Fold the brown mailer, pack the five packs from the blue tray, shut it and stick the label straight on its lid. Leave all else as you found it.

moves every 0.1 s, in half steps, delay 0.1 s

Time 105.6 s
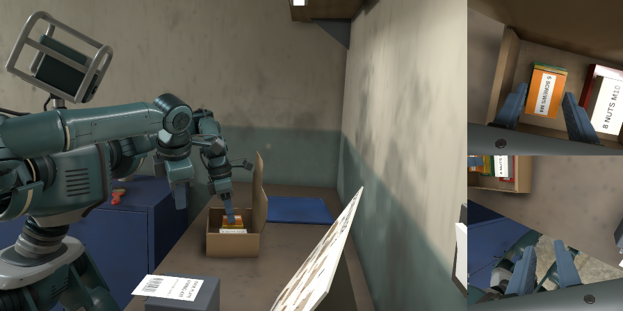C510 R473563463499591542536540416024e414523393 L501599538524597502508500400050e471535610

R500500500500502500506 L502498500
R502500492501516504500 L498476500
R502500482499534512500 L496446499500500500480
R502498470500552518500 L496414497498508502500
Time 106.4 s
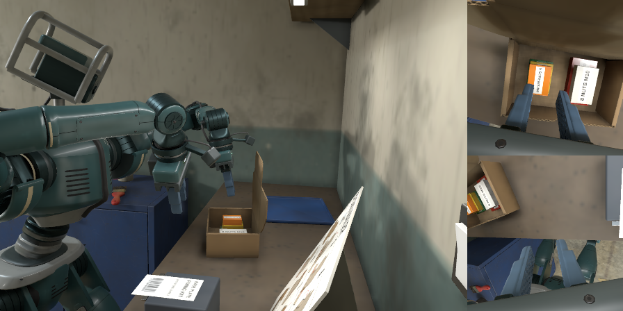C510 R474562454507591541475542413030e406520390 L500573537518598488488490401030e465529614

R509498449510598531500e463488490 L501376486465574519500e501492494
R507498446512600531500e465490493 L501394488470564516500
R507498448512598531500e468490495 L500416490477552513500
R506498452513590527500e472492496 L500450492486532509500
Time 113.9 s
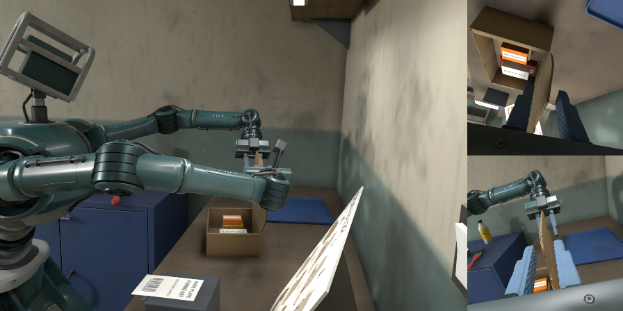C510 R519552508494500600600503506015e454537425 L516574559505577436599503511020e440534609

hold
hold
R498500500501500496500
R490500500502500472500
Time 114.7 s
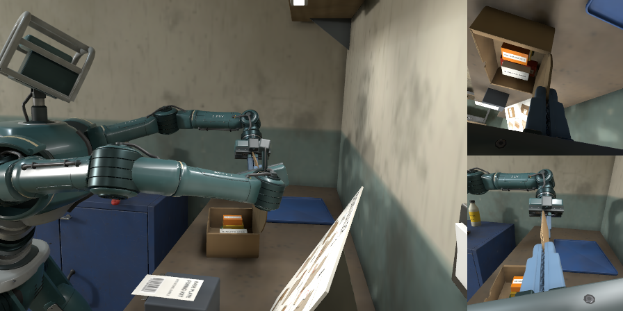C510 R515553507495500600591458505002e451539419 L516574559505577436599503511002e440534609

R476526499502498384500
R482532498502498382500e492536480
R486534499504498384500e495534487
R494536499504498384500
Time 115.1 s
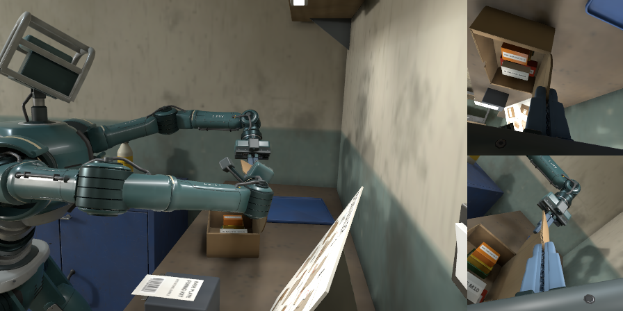C510 R510558507494500600531405502002e449546414 L516574559505577436599503512002e440534609

R500536498503500386500
R506532499501500396500
R508524500501500416500
R502504500499500477500
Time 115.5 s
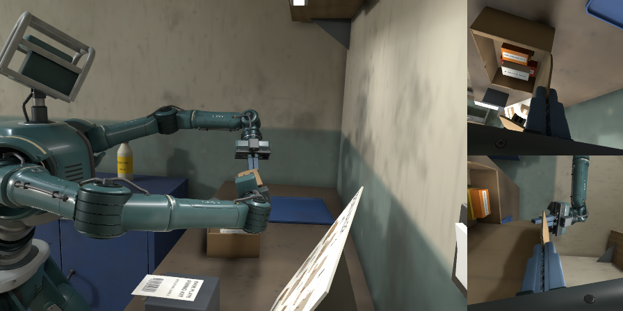C510 R511565507494500600456410497002e449555415 L516574559505577436599503511002e440534609

R494488499498500536514e499478496
R494486499498500540512
R496494499498500518500
hold
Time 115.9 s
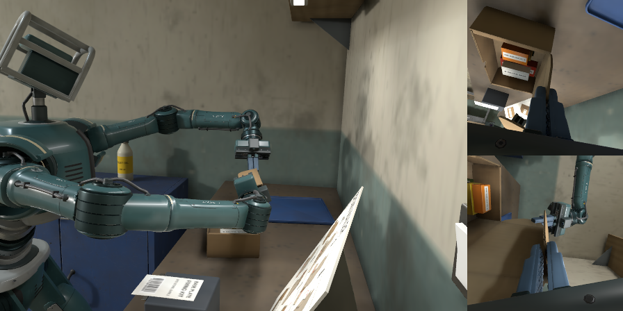C510 R510563507494500600468405498014e449552414 L516574559505577436599503512002e440534609

R500504498
R501502488
R499502475498498498516
R500500463494494491500
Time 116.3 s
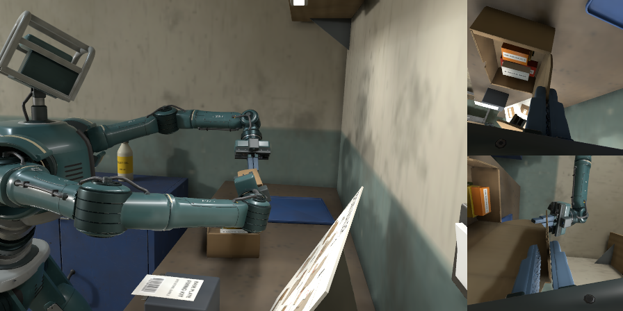C510 R510564506494500600468405498014e448552413 L516574559505577436599503511002e440534609

R501498457486490479500
R500494451474482460500
R503492447464476446500
R510484445458470436500
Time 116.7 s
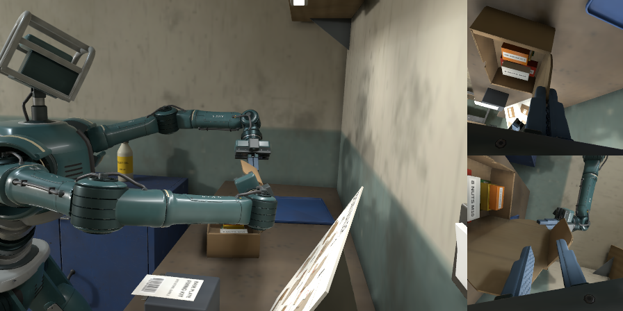C510 R511563496486515598449414506030e449546414 L516574559505577436599503512002e440534609

R515482446455468431500
R525480448452466427500e513434544
R534484456451466424500e511436545
R539502488449466422500
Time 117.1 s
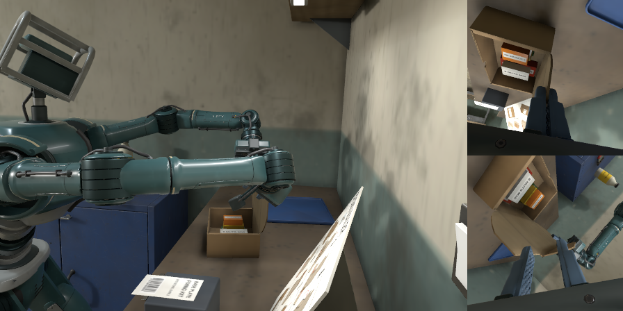C510 R515560485483553583411455511030e451534422 L516574559505577436599503512002e440534609

R539526520452468429500
R525540536469478455500
R510544539
R502548537
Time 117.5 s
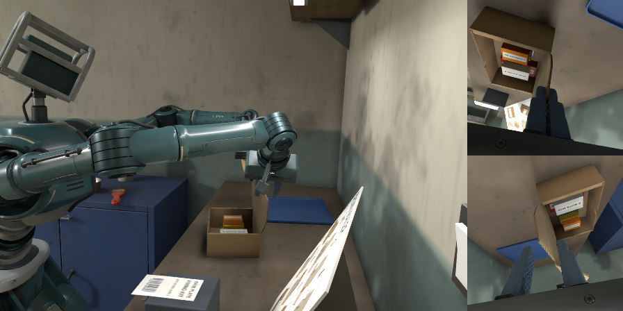C510 R521565489497577564400497499030e453530427 L516574559505577436599503512002e440534609

R500544537500500500470
R499526524
R498510510
hold
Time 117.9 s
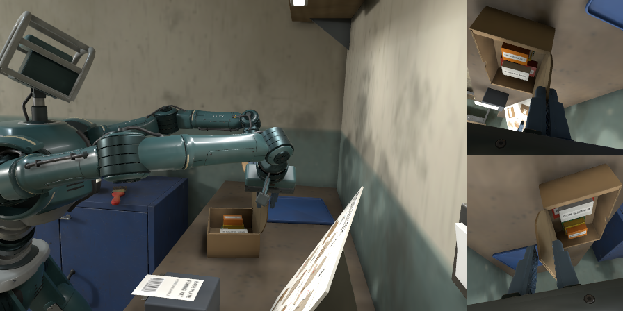C510 R521572495497577564400497499011e454533428 L516574559505577436599503512002e440534609

hold
hold
R500500500500504500500 L500500500500498500500
R490498500500520500500 L494500499500484500500
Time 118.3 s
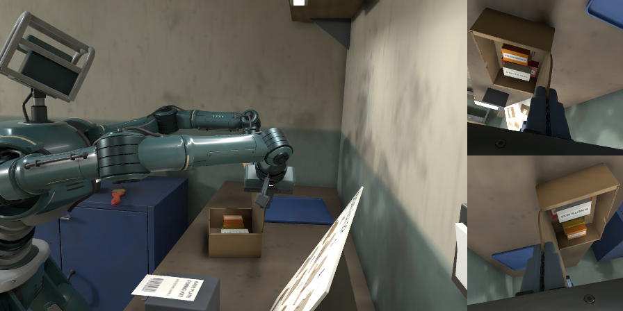C510 R521572495497577564400497499002e454533428 L516574559505577436599503512002e440534609

R478498499500538498500 L488500498500464500500
R471498502498558498500e446450437 L481500494500440500500
R472496508500574502500e443428459 L479500492502424500500
R477496513500580502500 L480500488502418502500
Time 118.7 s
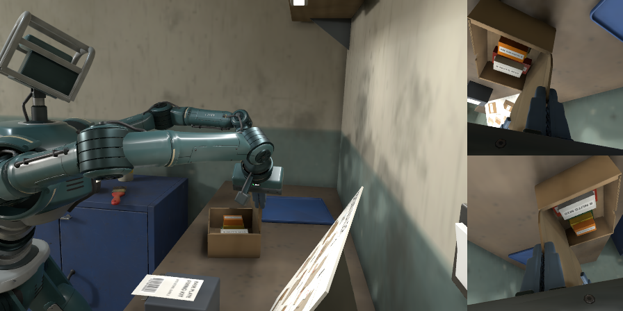C510 R517572495518577561405498531002e444523417 L514574558525577442591502542002e429526620

R480496518498576502500 L483500484502422502500e457402481
R484496519498568500500 L483502484502430502500
R484498517500556500500 L485502485500444500500
R489498514500544498500e475428572 L489504485500456498500
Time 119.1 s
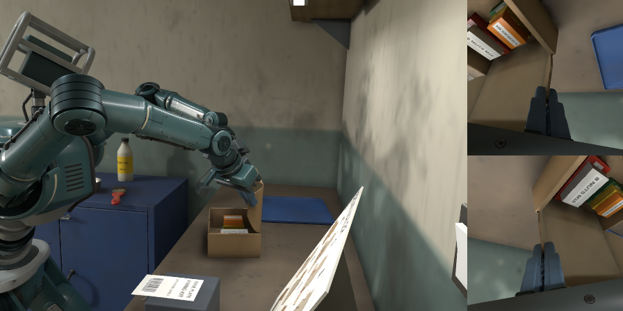C510 R513572497547577542434499575002e435502427 L510574556552577464556501583002e421506613

R489498512498542498500e486456556 L490504488500458498500e489438428
R489498512501542496500e492474545 L488506487501458496500e495462448
R489500514502540492500e495480542 L488506487499460494500e500478459
R489502514502540490500e500486541 L488508487498462489500e505486464
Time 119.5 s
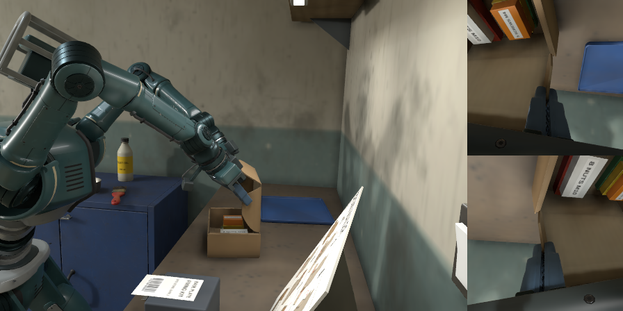C510 R511573499561575526460501592002e432494438 L508574553564575482528499596002e419496600

R489504512504538491500e508496532 L488510487498462489500e513498476
R486506509505540487500e518508522 L484512487497460485500e523514487
R480512510507542477500e533526517 L481518486495458474500e539534498
R474518509509540465500e548542516 L476524489495460464500e556554506
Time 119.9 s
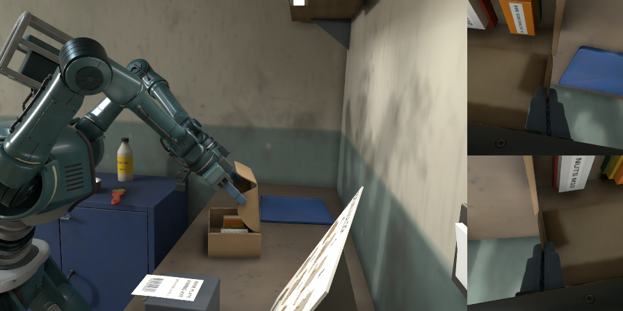C510 R508573501574566508488502599002e435495444 L505575551575567501500499600002e423497597

R472522504509526459500e555554510 L473528492495474458500e561570511
R473524501507512457500e556562506 L474530497497488456500e559574510
R476524499505504458500e556570506 L476532499499494457500
R480522498502502464500e547562518 L482530500500496463500
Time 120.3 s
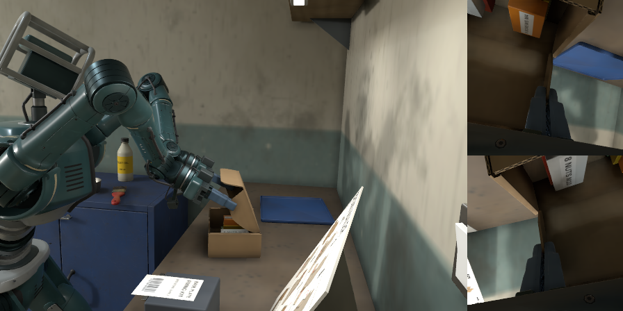C510 R502578502592539499503496600002e448508447 L500579549591539511486504599002e435511598

R486518497502500472500e532542525 L487526501499498473500
R490512498502500482500 L491520502499498484500
L496514501500498492500
hold
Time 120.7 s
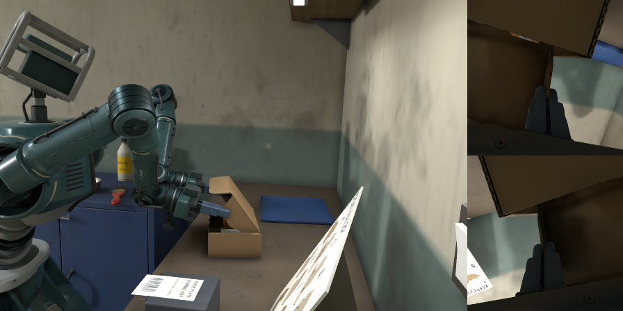C510 R499582502598521499502494600002e452515452 L497583549597520512487506599002e440516594

hold
R500498500502500502514
hold
hold
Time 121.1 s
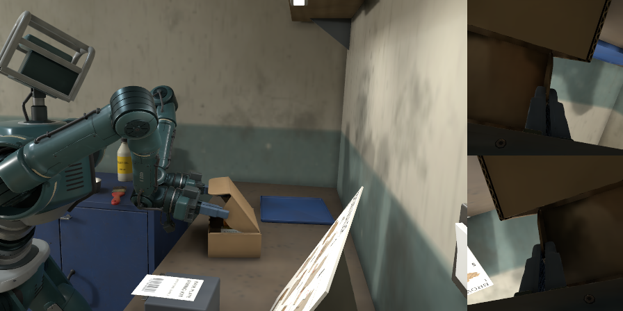C510 R499581502598520499502494600012e452515452 L497583549597520512487506599002e440517593

hold
hold
R489498502
R475494501
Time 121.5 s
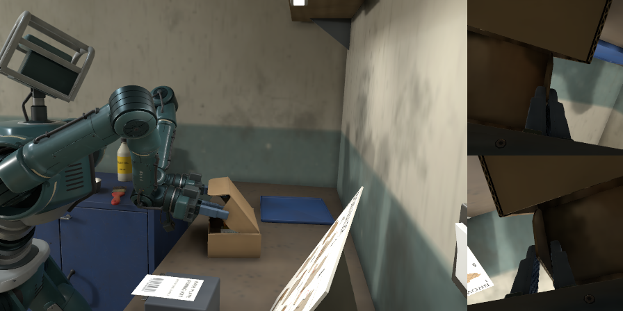C510 R498581502598521499502493600016e452514451 L497583548597519512487506599002e440517593

R462488496
R455484489
R466480468e482478478
R489478447e473472451
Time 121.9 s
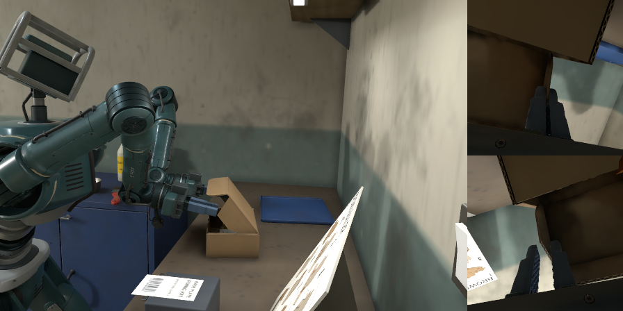C510 R490578499598521500502493600016e450511449 L497583549597519512487506599002e440517593

R514478435500490510500e448464399
R532476437501474525500e413462349
R543480460500460537500e401484338
R554486495501452543500e419510369
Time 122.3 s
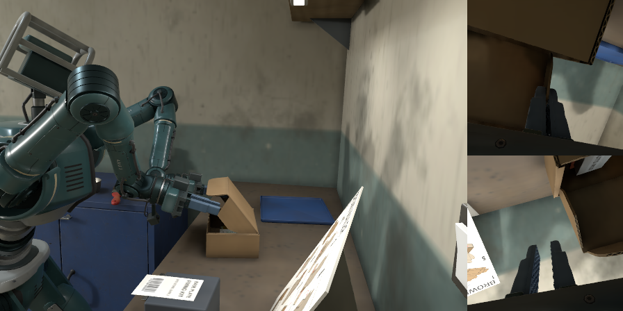C510 R496573487592536514487493599016e435505422 L497583549597519512487506599002e440517594

R557492518503450544540e450516426
R544492522503460533540e475500474
R529492516504474521540e489488502
R520498512501482516540e499486514
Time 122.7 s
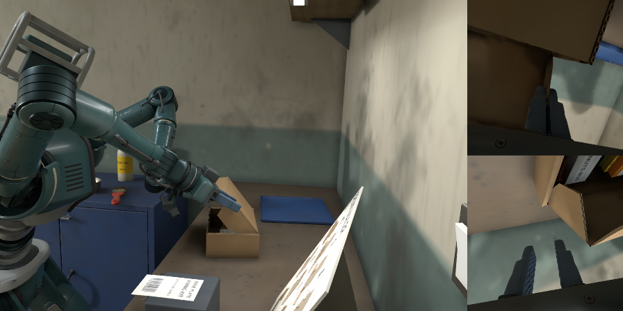C510 R505572490573556538463486592034e428506413 L497583549597519512487506599002e440517594

R518500510501486515540e503488515
R519498508499486514536e505492513
R521498506499486512500e508500510
R521496508501486513500e513508505
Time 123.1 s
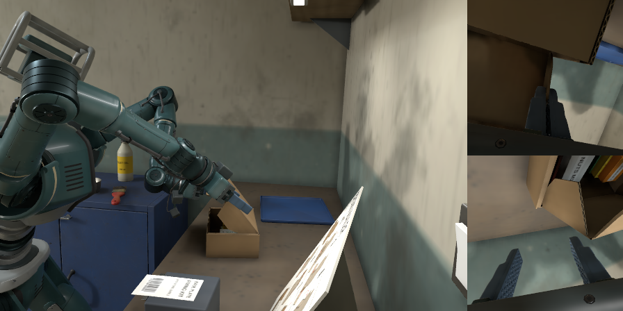C510 R509571492563563545456481588070e429505416 L497583549597519512487506599002e440517593

R520496510501486513500e519522496
R521498508501484513500e526544483
R526502514500478518500e541572478
R533502525500468531500
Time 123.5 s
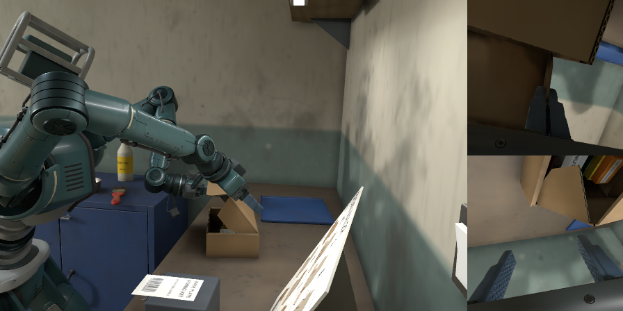C510 R514570494550569553448476582079e435513413 L497583549597519512487506599002e440517594

R537502536500458539500
R527504547502454539500 L502506502
R511508553504456538500
R501510555502458537500
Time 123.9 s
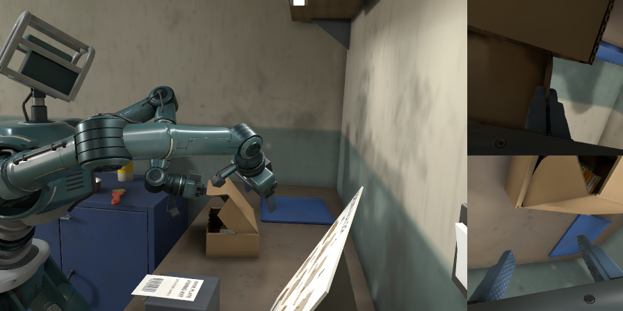C510 R519571504510577563434458563079e451528426 L497583549597519512487506599002e440517594

R496512556502466531500
R495516562502480519500
R491524561500490508500
R488534549
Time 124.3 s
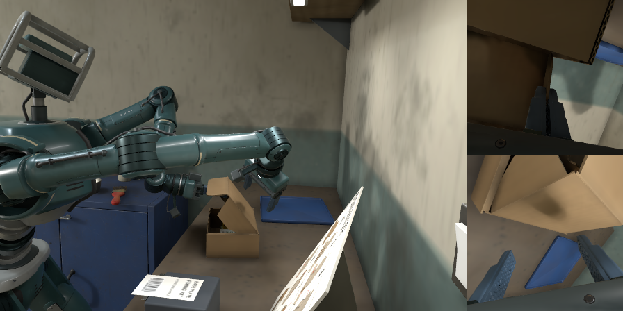C510 R517575517487576563432447550079e459535444 L497583549597519512487506599002e440517593

R487540532500500500500
R488540518
R492530509 L502506502499498504518
R495514503
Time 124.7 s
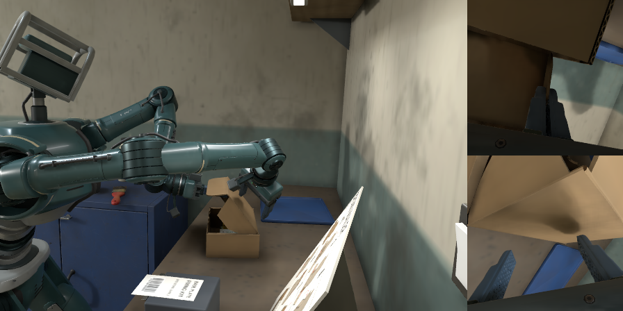C510 R514582521486576563432447550079e459537444 L497583549597520512487506599003e440517594

hold
R500502500
hold
hold
L494498501
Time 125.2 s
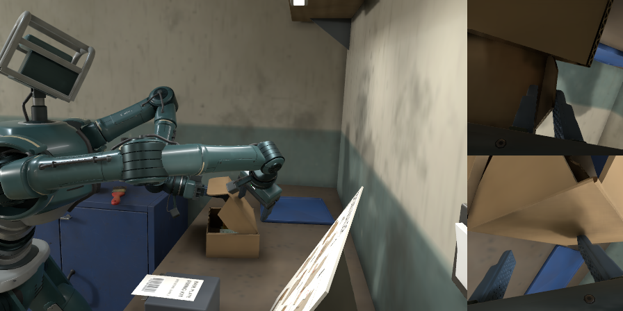C510 R514582521487576564432446550079e459538443 L497584549597521512486507599020e440517594

L480494500
L464488498
L453484502
L450478516500500500480
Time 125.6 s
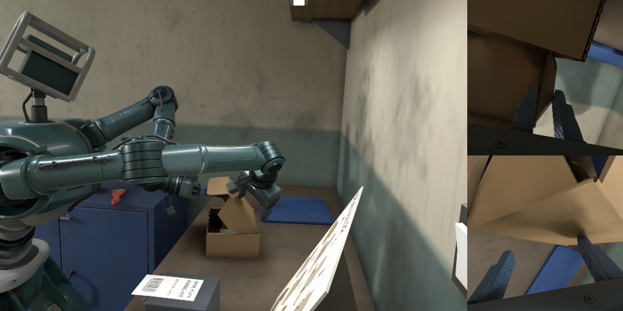C510 R514582521486576564432446550080e459538443 L491582549597521512486506599020e439516595

L457472538e468472534
R500504500 L471460549500500510500e440462573
R500508500 L481438541495504534500e399468622
R500514500 L487426516491508551500e391486628
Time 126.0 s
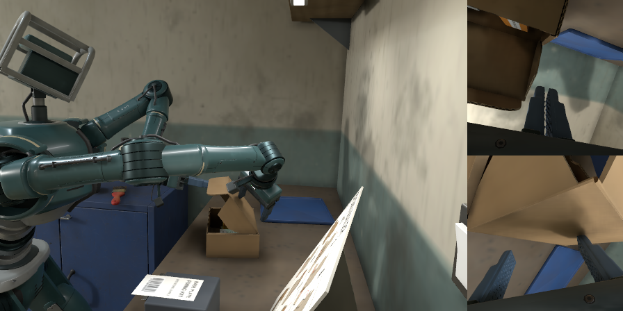C510 R514583521486576564432446550080e459538443 L483575556596527512486506599000e426509610

R500520500 L487426483488512559500e421500585
R500524500 L488444452487512561500e470502528
R500526498 L485470423488512565500e512492480
R500524498 L484498409488512565500e539486449
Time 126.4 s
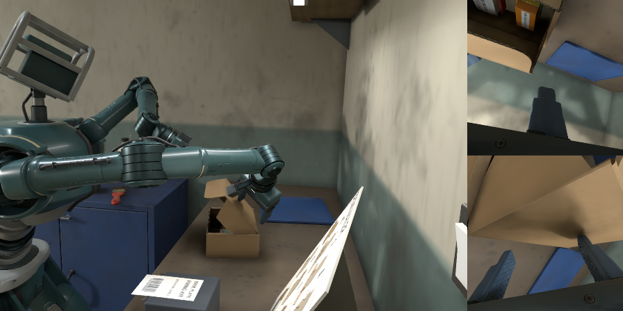C510 R514586521486576564432446550079e460540443 L481561551577564501490511599000e417508619

R500518500 L483508406489512563500
R498514502 L484510411490512559500
R498510502 L490516420488510555500
L498528430491508543500
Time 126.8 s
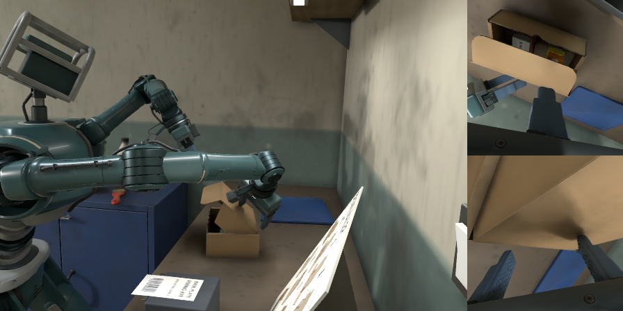C510 R514588522487576564432446550079e460541443 L478562532541591489492515599000e429509606

L506540450495504522500
L513546466
L514542481
L511532488500500500500
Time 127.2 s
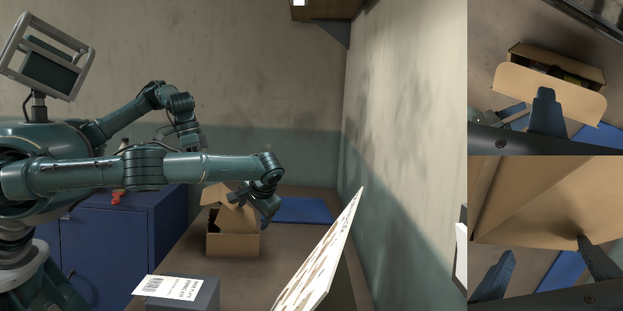C510 R514588521487576564432446550079e460541443 L480570522527595485492517598000e436513599

L506518493
hold
hold
R494504501498502500500 L507512506500502500500
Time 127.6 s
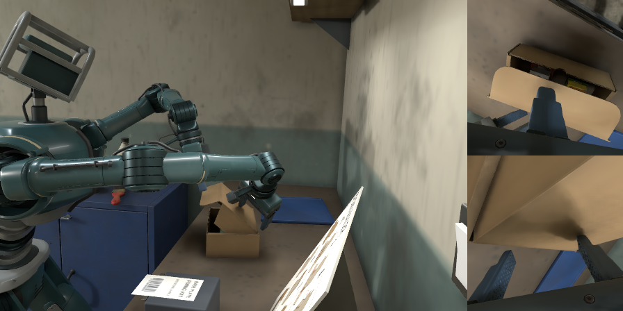C510 R514588521487576564432446550079e460541443 L481573521527595485493517598000e437514598

R491504502498504500500 L515528507500506500500
R494508501 L513544505
R496514501 L510550502
R498518500 L512548501e509516496
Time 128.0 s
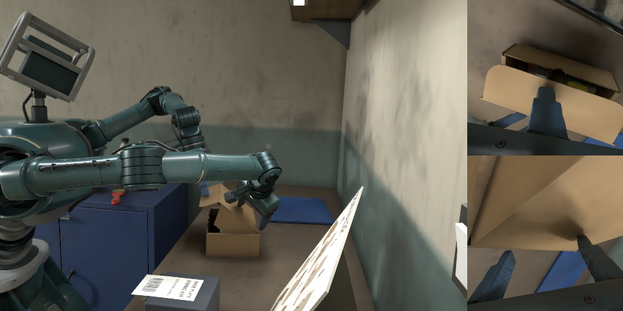C510 R513589521488576564434446552079e460540441 L483580522526595485495517598000e439518598

R498516500 L520540502e509514494
R498514500 L528530502e510514492
R500512502 L530522502
R500518502 L522522501
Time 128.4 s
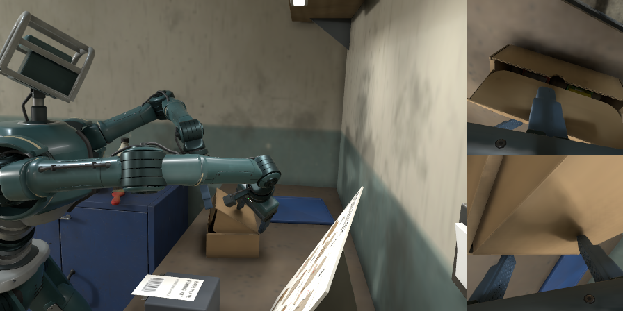C510 R513591521488576564434446552080e460541441 L487587522526595485495517598000e441521597

R498524502 L512524501
R496526499 L502524500
R498524500 L500516500
L502510500
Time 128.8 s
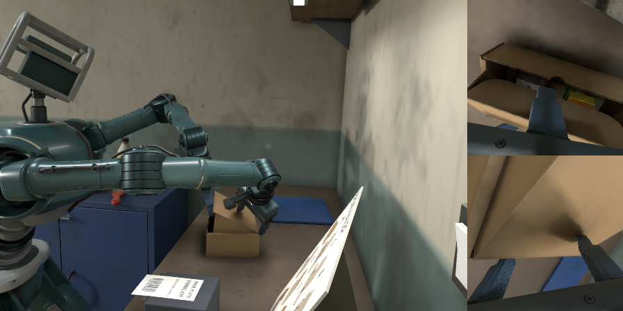C510 R513593522488575565434445551080e460543441 L487592522526595485495517598000e442523597

hold
hold
hold
R502522500 L500502502
R502526500 L494506501
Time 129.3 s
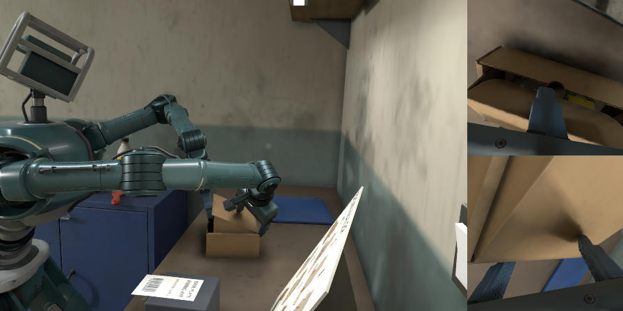C510 R513593522488575565434445551080e460543441 L487593522526595485495517598000e442523597

R502530500 L492506500
R502530500 L492500500
R502530500 L485490503
R500532500e503502507 L474478505
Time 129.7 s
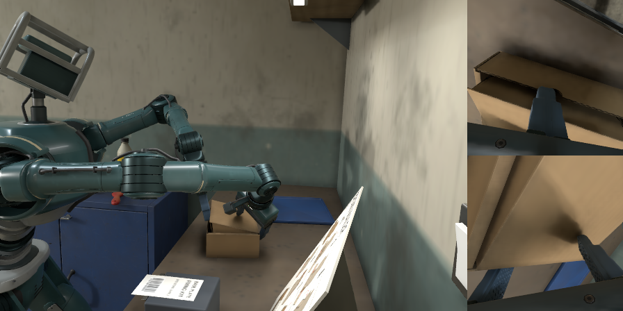C510 R513596522488575565433445551080e460545442 L484594522526595485495517598000e441523598

R500534500 L461470508
R500530500 L451466510
R500530500 L453462521
R500532500 L461466531
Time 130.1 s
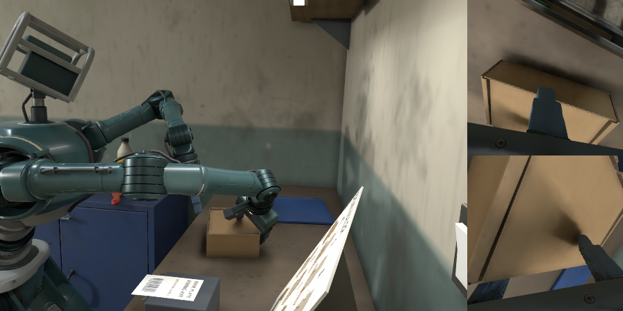C510 R513599522488575565434445551081e460546442 L475588524527595485495517598000e436518603

R500532500 L472474535
L483480531
L494490519
hold
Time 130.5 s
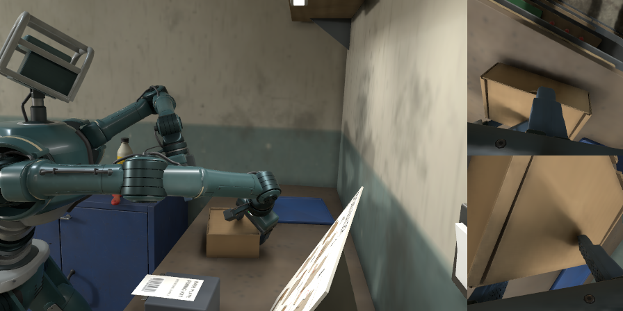C510 R513599522487574566434444550081e460546442 L469582530527595485495517598000e432516609

L502502500
hold
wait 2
L506502501
hold
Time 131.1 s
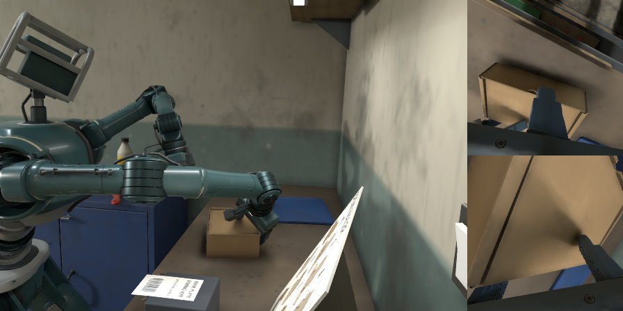C510 R513599522487574566434443550081e460546442 L469582530527595485495517598000e432516609

hold
hold
R502510498 L540498506497500504500
R507484495 L577494512494502507500e513518499
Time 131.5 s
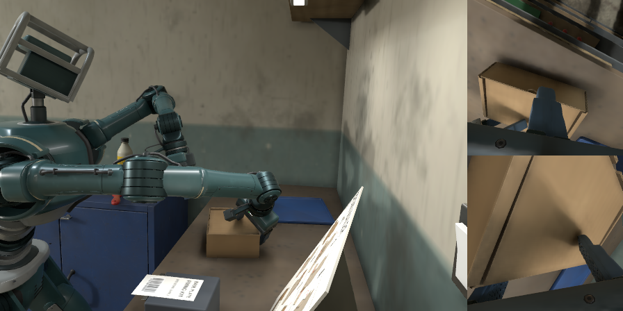C510 R513599522487574566434444550081e460546442 L472582531526595484495518598000e432517609

R510454492 L613490518494502511500
R507426487 L626488520491504512500
R490430469 L630488521491504512500
R476446450498500500460 L622490522491502512500
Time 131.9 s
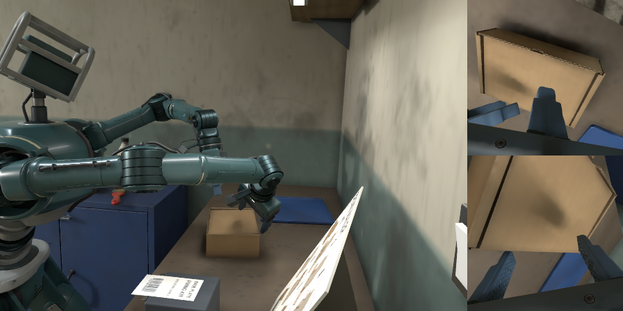C510 R514587519488576564433447552079e459539440 L497580536517596478496523597000e439524605

R460464426500500500460 L611490517494502511500
R445480411500498498460 L597492514494502507500
R434492398497494483460 L567496510495502505500
R427496389492488460500e407476370 L530498504
